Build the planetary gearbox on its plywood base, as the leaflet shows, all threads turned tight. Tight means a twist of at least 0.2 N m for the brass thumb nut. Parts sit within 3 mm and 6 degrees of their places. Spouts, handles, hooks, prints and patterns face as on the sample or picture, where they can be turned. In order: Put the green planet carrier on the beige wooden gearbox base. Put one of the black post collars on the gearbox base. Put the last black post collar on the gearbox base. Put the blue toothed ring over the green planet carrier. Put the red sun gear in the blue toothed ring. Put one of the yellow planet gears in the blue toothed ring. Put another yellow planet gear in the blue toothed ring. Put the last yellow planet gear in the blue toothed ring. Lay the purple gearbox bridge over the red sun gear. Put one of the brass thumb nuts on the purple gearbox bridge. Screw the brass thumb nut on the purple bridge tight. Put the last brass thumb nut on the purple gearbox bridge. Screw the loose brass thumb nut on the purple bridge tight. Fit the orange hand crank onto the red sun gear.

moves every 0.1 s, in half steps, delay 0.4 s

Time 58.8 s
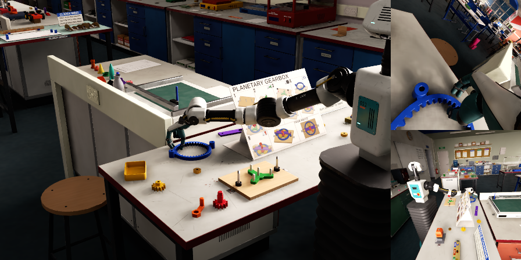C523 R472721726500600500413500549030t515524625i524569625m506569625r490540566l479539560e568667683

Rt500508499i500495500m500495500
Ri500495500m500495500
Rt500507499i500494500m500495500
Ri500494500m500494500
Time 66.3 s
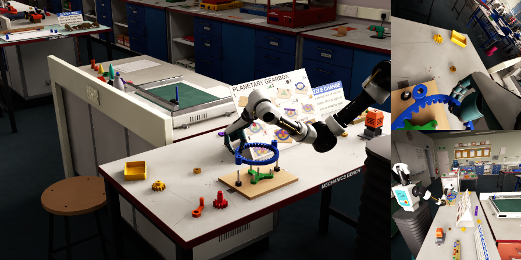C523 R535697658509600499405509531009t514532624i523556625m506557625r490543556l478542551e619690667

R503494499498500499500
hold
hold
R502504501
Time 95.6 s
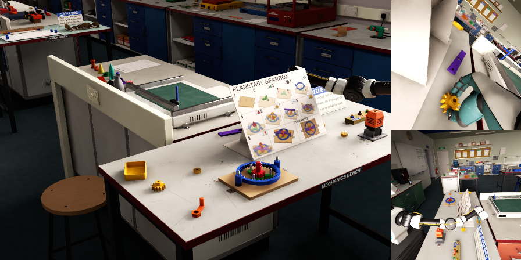C523 R594717802492599490411489456023t515527625i524565626m506565626r490540566l479540559e682673772

Rt501506498m500498499
Rt500506498i499496499m500496499r500500497
Rt500506499i500496499r500500497l501500498
Rl501501498
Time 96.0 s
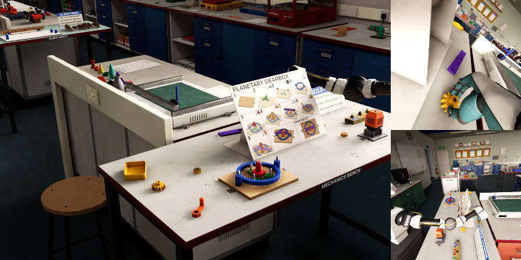C523 R594717802492599490411489456023t515528624i524565625m506565625r490540565l479540559e682673772

Rr500500497l500501498
R506484496l500500498
R508466496499500502500
R507440498498498506500r499501499l500501498
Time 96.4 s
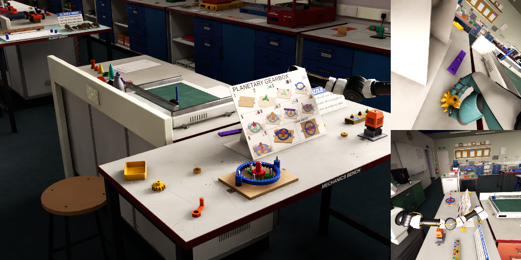C523 R594717802492599490411489456023t515527624i524564625m507565625r490540561l479540555e682673772

R510418501496496511500
R510400501492494516500
R512390502491494520500r500501499
R509386497489494520500
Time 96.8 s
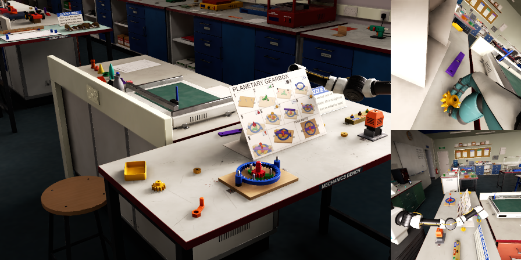C523 R594711802491599490412487455022t515527624i524564625m507565625r490540559l479540553e683672773

R508384494489494520500
R508386490489492520500
R507386485489492520500
R508386477490494518500
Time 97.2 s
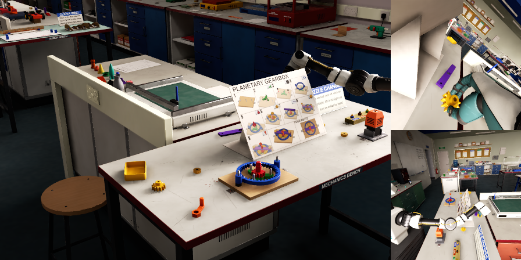C523 R594690803479596483416473453022t515527624i524564625m507565625r490541558l478541552e686665777

R506388470490494518500
R502394461491494516500
R500396449492494512500
R498404436495496509500
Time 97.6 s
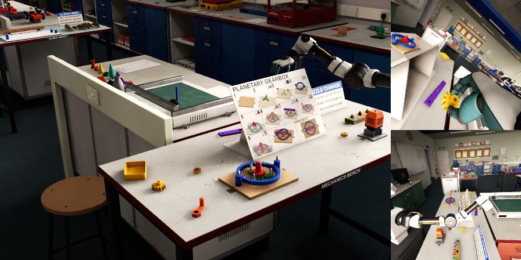C523 R594663800466590474424457451022t515527624i524564625m507565625r490541558l478541552e684658777

R495412425496496507500
R495424414
R493434407499498502500
R491444400500498500500
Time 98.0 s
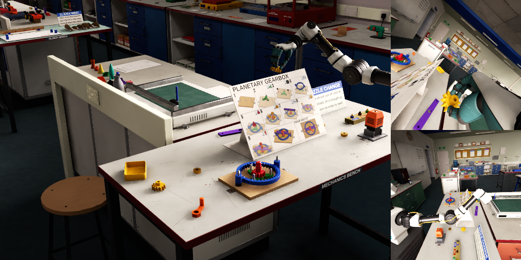C523 R593645791460586469429449451022t515527624i524564625m507565625r490541558l478541552e680653774

R488452395501498496500
R488460391504498495500
R489466387504498495500
R489472387504498493500
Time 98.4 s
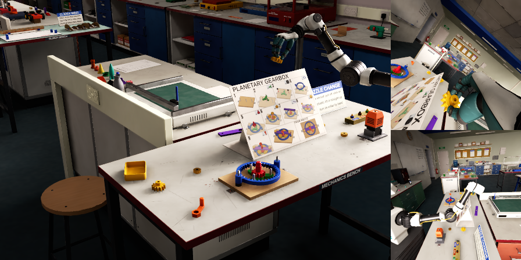C523 R590631773459585468431448450022t515527624i524564625m507565625r490541558l478541552e675654769

R489474387504496493500
R491478387504496493500
R493480388503496492500
R493482386503494492500
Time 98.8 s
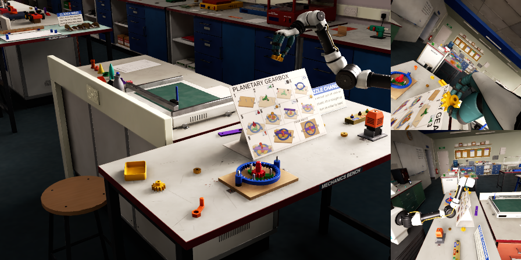C523 R587624747464588470429453447022t515527624i524564625m507565625r490541558l478541552e666654756

R495482389500492494500
R499482394497488497500
R505482407494484500500
R508484425491482501500
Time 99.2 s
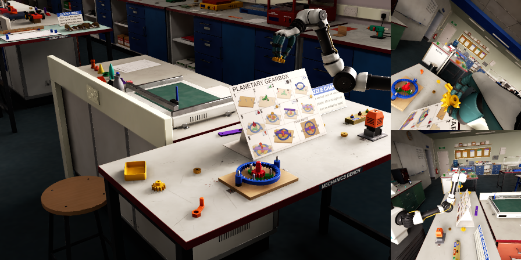C523 R585621724471591470429458444022t515527624i524564625m507565625r490541558l478541552e658652739

R508486444491484503500
R508488463493488502500
R506492481496494501500
hold
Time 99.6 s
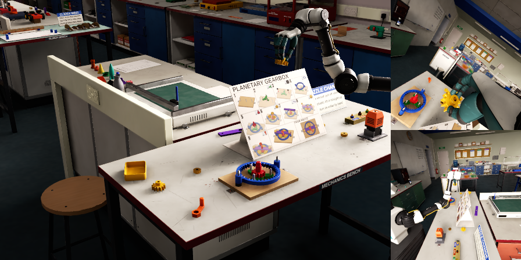C523 R585618707474590464434457439022t515527624i524564625m507565625r490541558l478541552e655650727

hold
hold
hold
hold
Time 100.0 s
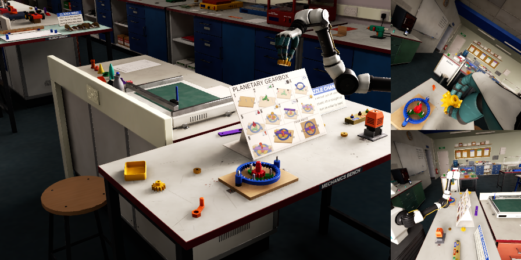C523 R585617702476588460438454437022t515527624i524564625m507565625r490541558l478541552e655650726

R502498501
R501498503
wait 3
R505492497
R505480497e503484503
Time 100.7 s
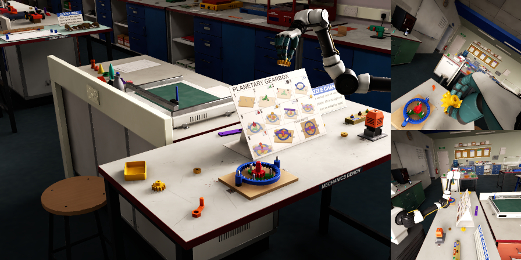C523 R585617702476588460438454437022t515527624i524564625m507565625r490541558l478541552e655650726

R507464498e506466502
R507446498501500503500e508448501
R505442497e507440498
R503440497e507438498
R503450499e506446502
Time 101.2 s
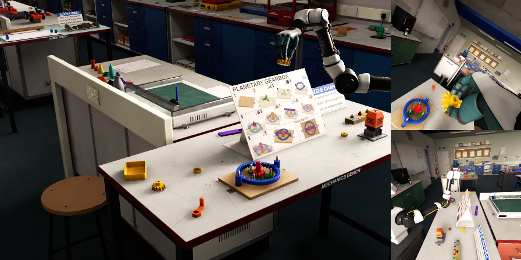C523 R585614703476588460438454437022t515527624i524564625m507565625r490541558l478541552e656646726

R501456498e505452504
R501456498e505452504
R501454498e505450504
R503458499e504456506
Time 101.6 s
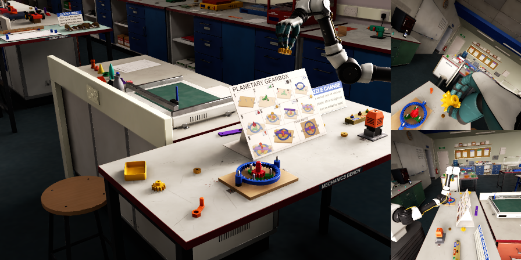C523 R586603702475588460438454437022t515527624i524564625m507565625r490541558l478541552e657634725

R503468497500500500500e504468508
hold
hold
hold
